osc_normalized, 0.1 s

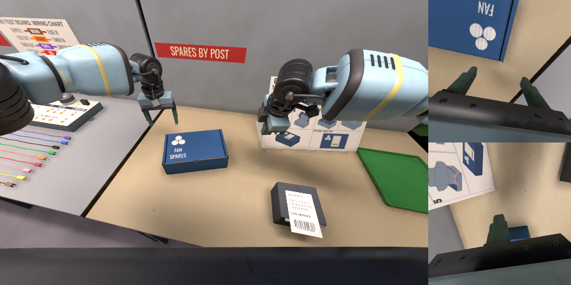R 531 -178 165, 28 -3 -96, -96 0 -28, 0. L 623 205 132, -1 1 -100, -13 99 1, 90. Base. Head 0 48. Camera 169 0 509, 67 0 -74, 0 -100 0

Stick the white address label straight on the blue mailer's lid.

[0.026, -0.169, 0.026, -0.005, -0.072, -0.030, 1.00, 0.000, 0.000, 0.000, 0.000, 0.000, 0.000, -0.64, 0.000, 0.000, 0.000, 0.000, 0.000]
